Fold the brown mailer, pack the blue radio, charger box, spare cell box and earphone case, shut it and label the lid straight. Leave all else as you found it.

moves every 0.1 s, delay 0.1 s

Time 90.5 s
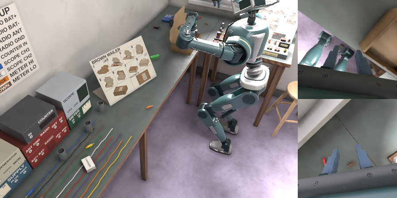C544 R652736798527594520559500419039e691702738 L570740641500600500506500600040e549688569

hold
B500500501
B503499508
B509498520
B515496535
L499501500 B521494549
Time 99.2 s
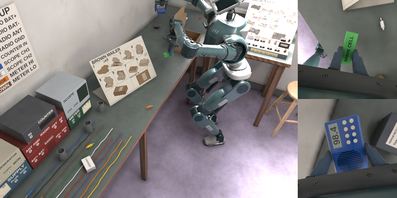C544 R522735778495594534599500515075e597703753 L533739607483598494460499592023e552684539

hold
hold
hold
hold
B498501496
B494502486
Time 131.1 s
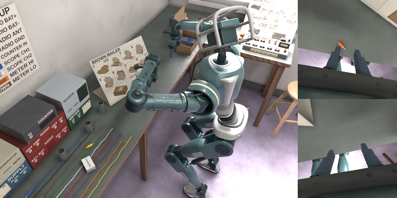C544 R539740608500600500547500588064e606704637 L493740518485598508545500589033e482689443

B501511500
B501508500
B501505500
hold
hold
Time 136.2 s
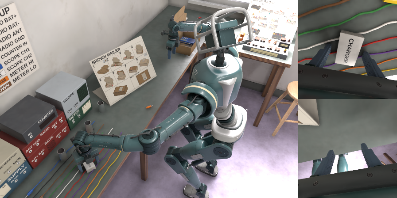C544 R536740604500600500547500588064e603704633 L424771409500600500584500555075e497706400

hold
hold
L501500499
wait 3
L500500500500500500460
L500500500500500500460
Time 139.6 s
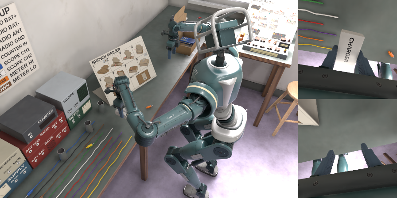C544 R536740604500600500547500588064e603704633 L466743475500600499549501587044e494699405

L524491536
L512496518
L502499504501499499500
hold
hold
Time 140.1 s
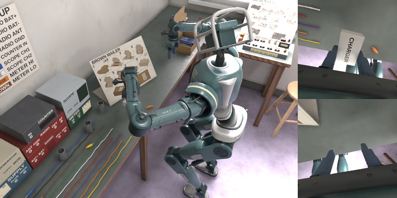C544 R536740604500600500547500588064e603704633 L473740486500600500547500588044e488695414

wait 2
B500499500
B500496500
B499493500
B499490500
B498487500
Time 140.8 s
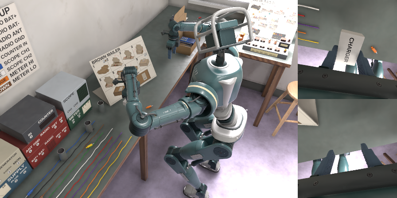C544 R537740606500600500547500588064e604704634 L474740488500600500547500588044e488695415

B498485500
B498482499
B498480499
B498477500
B497475500
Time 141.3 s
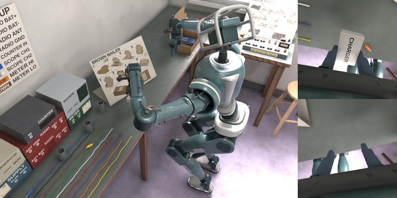C544 R543740614500600500547500588064e610704643 L479740496500600500547500588044e494695424

B497472500
B497470499
B497468499
B496467499
B496465500
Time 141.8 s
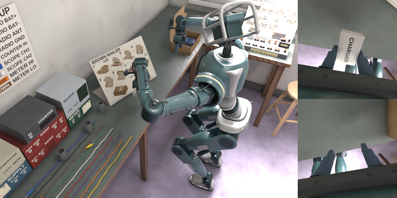C544 R550740625500600500547500588064e617704653 L487740507500600500547500588044e501695435

B496464500
B496462500
B496461499
B496460499
B496460499
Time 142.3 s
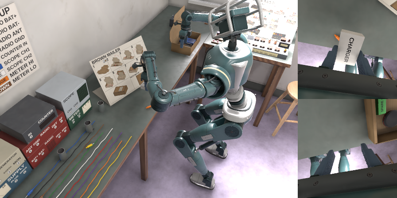C544 R562740641500600500547500588064e629704669 L498740524500600500547500588044e512695451

B495459500
B495459500
B495459499
B496459499
B496459499
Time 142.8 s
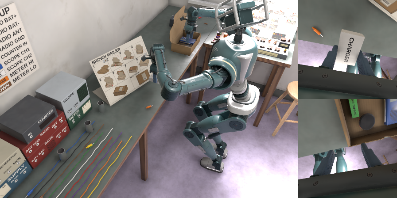C544 R574740659500600500548500588064e641704687 L510740542500600500548500588044e524695469

B496459500
B496460500
B496461499
B496463499
B496464499
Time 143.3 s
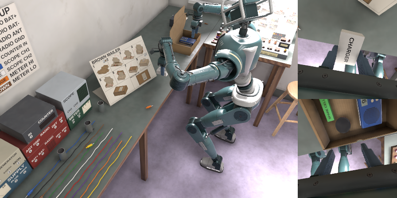C544 R586740677500600500548500588064e654704705 L522740560500600500548500588044e536695487

B496465500
B496466500
B496468500
B497470499
B497473499
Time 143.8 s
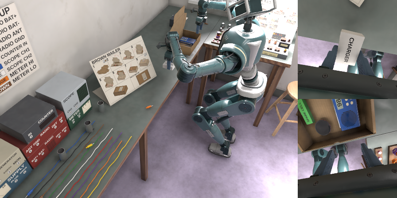C544 R597740692500600500548500588064e664704720 L533740575500600500548500588044e546695502

B497475499
B497477500
B498479500
B498482500
B499485500
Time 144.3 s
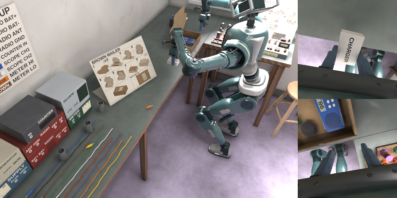C544 R605740703500600500548500588064e672704730 L540740586500600500548500588044e554695513

B499487500
B499490500
B499493500
B499496500
hold
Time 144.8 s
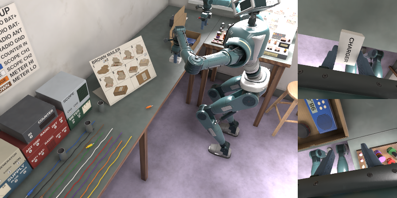C544 R608740708500600500548500588064e676704736 L544740591500600500548500588044e557695518

hold
hold
R495486515499493501476 L508502522
R490474530497484502500 L516503545
R488471534495474503500 L521504556
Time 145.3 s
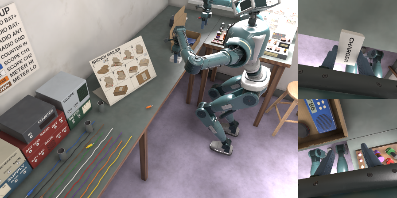C544 R608738710499600500545500589064e676703736 L545740594500600500548500588044e556695521

R488476528495467504500 L521504555e483493552
R489478522495464506500 L520504554501499500500e488491554
R488481520495463507500 L520504555
R486484519496463508500e492494499 L520504555500499500500
R484485518496463509500e492488498 L520504555500499500500
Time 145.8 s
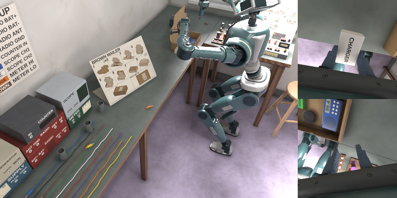C544 R601725725494599488490511599040e673701736 L556742623500600500547500588044e548691549

R481487517497463511500 L520504554501499500500
R478488516497463512500 L520504554501499500500
R473490514498464512500 L519503555
R468493514498465512500 L520504555501499500500e516499554
R460496514499472511500 L520504555e520500552
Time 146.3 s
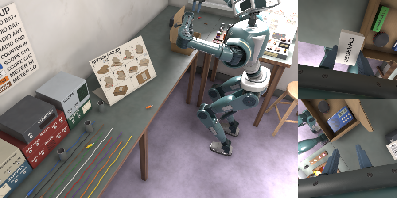C544 R590718733488596475429509570040e664698734 L566744652500600499546501589044e551691579

R456498513500480509500 L519504554e525502553
R470499508500489505500 L519505554e530504552
L518504551
R499499501 L512502533
hold
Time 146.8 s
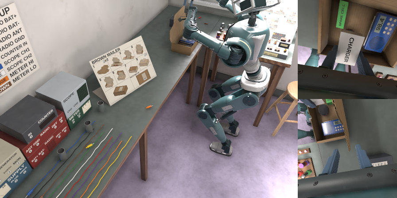C544 R575717739485594468410501544040e647694728 L576747680501600499545500589044e565692607

hold
hold
hold
L500500500
R501501500
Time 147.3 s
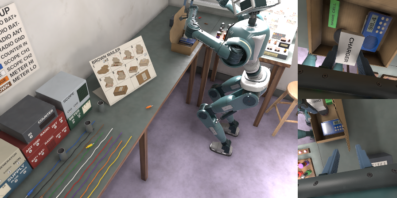C544 R575717739485594469410500544040e647694728 L577747683500600500545500589044e567693609

hold
R501500500
hold
hold
L486505507
L473512514
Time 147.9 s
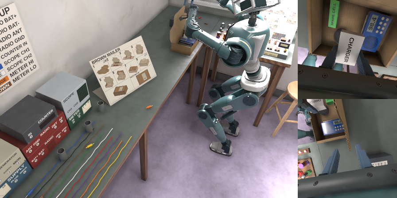C544 R575717739485594469410500544040e647694728 L577747683500600500545500589044e567693609

L470519515
L476524513
L484531508
L492535504
L498530501
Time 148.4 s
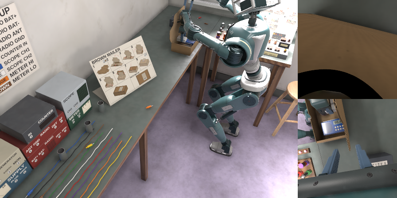C544 R575717739485594469410500544040e647694728 L564760689500600500545500589044e571701615

L500522500
L500518500e501505502
L500516500e501505500
L500509501
hold
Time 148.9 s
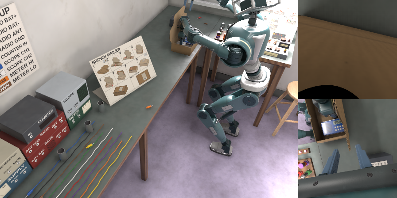C544 R575717739485594469410500544040e647694728 L564770689500600500545500589044e572706615

hold
hold
L500501500500500500510
hold
hold
hold
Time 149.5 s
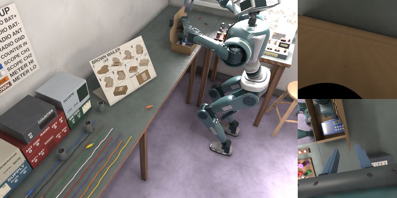C544 R575717739485594469410500544040e647694728 L564771690499600500545500589054e572707616

L500498500
L500490500
L501480499
L507468496
L513460493
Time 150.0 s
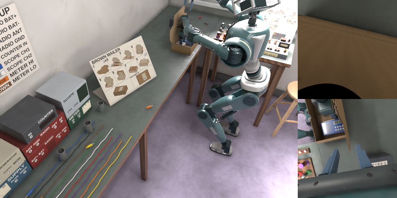C544 R575717739485594469410500544040e647694728 L564767689500600500545500589054e571705615

L517456491
L515457489500501499500e493473489
L503461478500505499500
L490465465502511499500
L484470460505522498500
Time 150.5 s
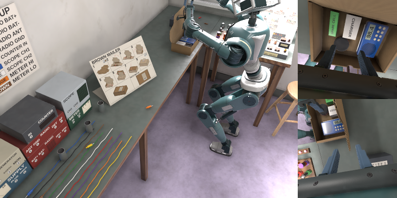C544 R575717739485594469410500544040e647694728 L570743682500600501549499587054e563691604

L484471462507532498500
L486474467508537499500
L487476470508539500500e483497460
L487478472509539501500e486499462
L486478474510538501500e488502463
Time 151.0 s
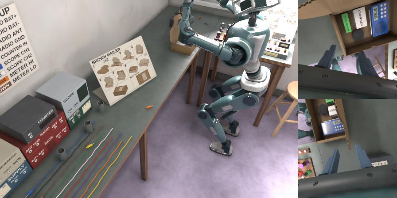C544 R575717739485594469410500544040e647694728 L562729663506599513590489543054e552689581

L482478478510538502500e491504469
L477478483511538504500e494503475
L468481494512537506500
L461484506511535506500
L457490520509526505500
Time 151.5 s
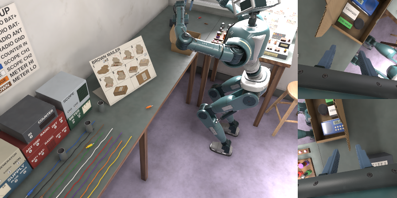C544 R575717739485594469410500544040e647694728 L552719655512596526598492481054e549690570

L459495528506516503500
L473499520503508502500
L490500508
hold
hold
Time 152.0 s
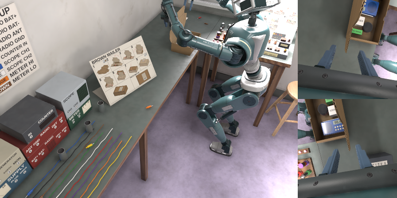C544 R575717739485594469410500544040e647694728 L536716663516594531589500454054e551691581

hold
hold
R497509498 L500509503499500500486
R494518496500501499500 L501519505
R494521495 L502523507
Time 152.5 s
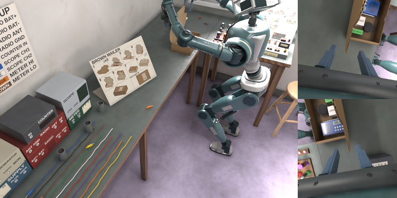C544 R574719738485594469410500544040e647695728 L536718664516594530589500455049e551691581

R495519495 L502520506e499508500
R497518494 L503518506e499507501
R498519494 L503519506e499508502
R497519494 L503519506e500509500
R497517495 L503518505
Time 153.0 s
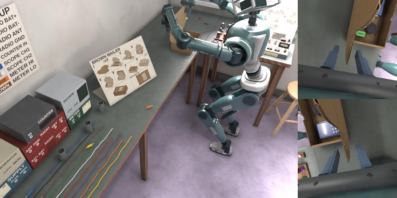C544 R572730735485594469411501545040e648701730 L538730668516594530589499455040e551697582

R498511497 L502510503
hold
L500500500
hold
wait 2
R500500500500500500460 L500500500500500500460
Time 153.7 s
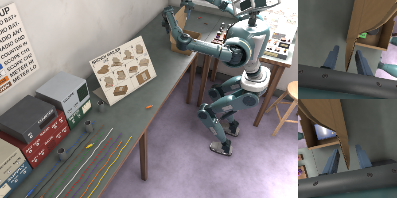C544 R572733734486594469411501545040e649703730 L538733669516594530589500455040e551698583

hold
hold
hold
hold
hold
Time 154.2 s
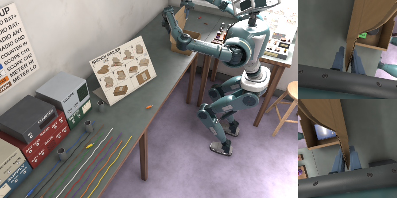C544 R572733734486594469411501545007e649703730 L538733669516594530589500455012e551698583

hold
hold
hold
hold
R501500499500506500500 L501500500500493500500
R504500497500517500500 L504500499500482500500
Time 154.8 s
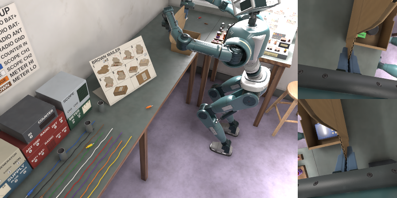C544 R572733734485594469412501548002e649703730 L538733668515594530591499458002e550698582

R505500496501526501500 L506500498500474500500
R506500495501529500500 L508500498500472500500
R505500495500529500500e522501507 L508500499500471499500
R504500494500529499500e519499505 L508500500500471499500
R503500494500529499500e515499504 L507500502500471499500
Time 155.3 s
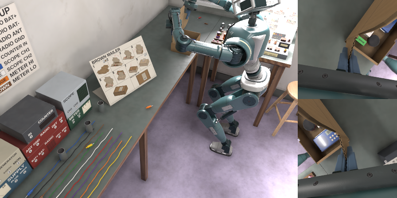C544 R574733731472594480441500581002e659705733 L541733668500594534600500501002e549697577

R501500495500530499500e510498502 L505500503500471499500
R498500496500530500500 L502501505500470499500
R495500497500529500500 L500501507500470500500
R494500497500529500500 L499501507500470500500e506490515
R493500496500529500500 L499501507500471500500e507490517
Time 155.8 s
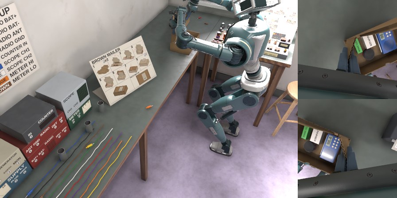C544 R573733729466594498495500600002e664704734 L543733670481594528583500556002e551693581

R493500496500530500500 L498501508500471500500e508493518
R492500497500530500500 L498501509500470500500e510494522
R491500497500529500500 L497501509500470500500e511495522
R491500497500529500500 L496501509500471500500e513495525
R494502498502523506500 L498503507503477505500
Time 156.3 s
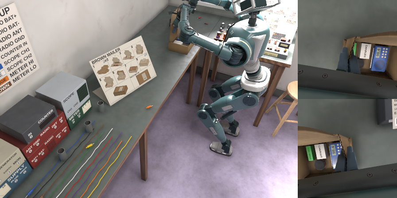C544 R569733727469594514541500591002e658702733 L543733674470594516548500588002e555690590

R500506499507513515500 L502507501508488514500
R505509499511504522500 L505511497512496521500
R506512499512501524500 L505513496513499523500
R505514501513501524500 L503516497513500524500
R504515501513501524500 L502517497513500524500
